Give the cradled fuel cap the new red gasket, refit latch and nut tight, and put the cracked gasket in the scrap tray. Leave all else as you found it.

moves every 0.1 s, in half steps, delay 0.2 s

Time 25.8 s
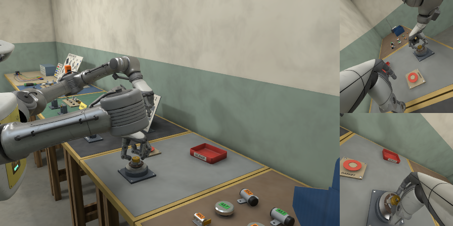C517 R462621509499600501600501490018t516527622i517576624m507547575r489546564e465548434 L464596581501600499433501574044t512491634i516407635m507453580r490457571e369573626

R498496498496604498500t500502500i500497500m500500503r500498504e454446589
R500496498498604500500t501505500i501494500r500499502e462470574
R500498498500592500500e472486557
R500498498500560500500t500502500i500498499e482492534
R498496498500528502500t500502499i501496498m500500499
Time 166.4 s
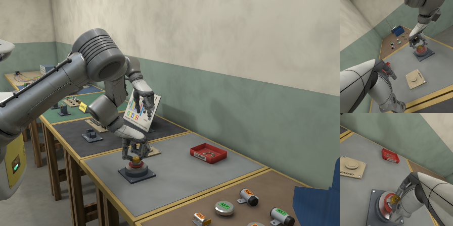C517 R462621508500600500600500505011t517532622i518570623m507548568r488546560e450517439 L464597580502600499433502574045t512491634i516408635m507453580r489457571e369572626

R496498500500516500500t501515495
R498498500500506500500t501515495
Rt501515495
Rt501515495
Rt500508498i501492498
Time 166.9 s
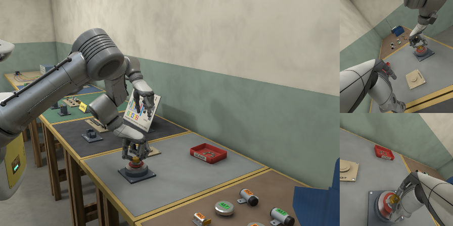C517 R462621508500600500600500493011t517532622i518569623m507548568r488546560e449517443 L464597580502600499433502574045t512491634i516408635m507453580r489457571e369572626

R498498502500502500500t500499500i500499500
Ri500501500
hold
R498494498t500499500
R498482498502498500500i500500499
R498468498t500497500i500502500
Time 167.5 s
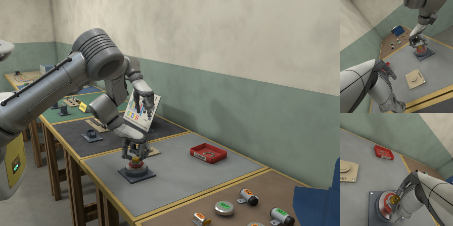C517 R462621508500600499600500492014t516530622i518572624m507548568r488546560e449517443 L464597581502600499433502574045t512491634i516408635m507453580r489457571e369572626

R498458498t499494500i499507500m500499504r500499504
R501446492t499491500i499510500m500499506r500499506
R510430485t498489504i499511503m500500506r501499506
R524426464t498489506i499511506m500500507r501499506
R545438441t497489509i499510509m500500506r500499505e495476421
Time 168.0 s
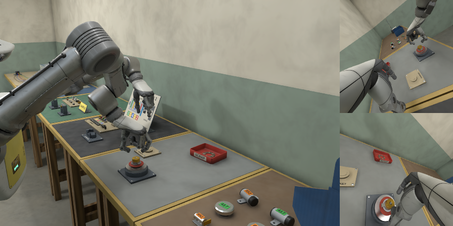C517 R463609507500600500600500492028t515520623i517582624m507547573r489545566e446511436 L464597581502600499433502574045t512491634i516408635m507453580r489457571e369572626

R561456420t498493507i500508508
R568464415t499495504r500499502
R568470413t500499501m500500501
R566472415t500499500
R559474422t500499500
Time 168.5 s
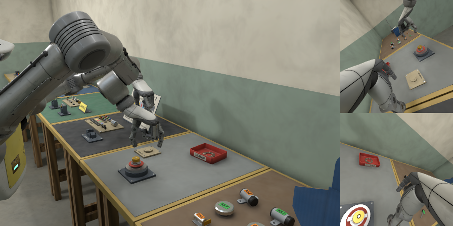C517 R478597489500600500600500493045t512509633i516594635m507547579r489543571e446508412 L464597580502600499433502574045t512491634i516408635m507453580r489457571e369572626

R552476433e493508439
R540482448
R526486463
R515492477
hold
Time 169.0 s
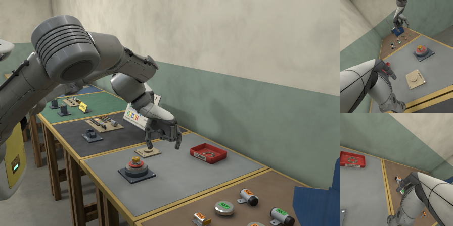C517 R491592473500600500600500493046t512508633i516594635m507547580r489543571e444510395 L464597580502600499433502574045t512491634i516408635m507453580r489457571e369572626

hold
R498498498
hold
hold
hold
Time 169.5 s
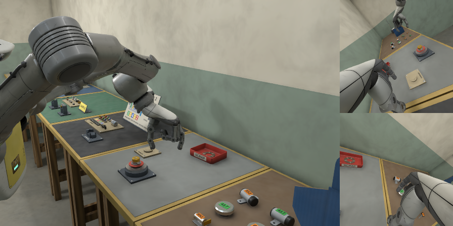C517 R491592472500600500600500493046t512508633i516594635m507547580r489543571e444511394 L464597581502600499433502574045t512491634i516408635m507453580r489457571e369572626

hold
hold
hold
hold
hold
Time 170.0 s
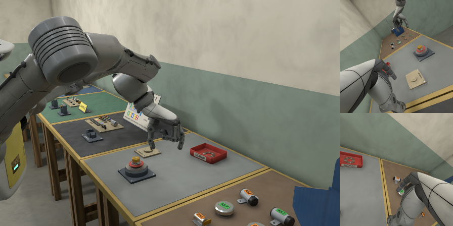C517 R491592472500600500600500493046t512508633i516594635m507547580r489543571e444511394 L464597580502600499433502574045t512491634i516408635m507453580r489457571e369572626

done
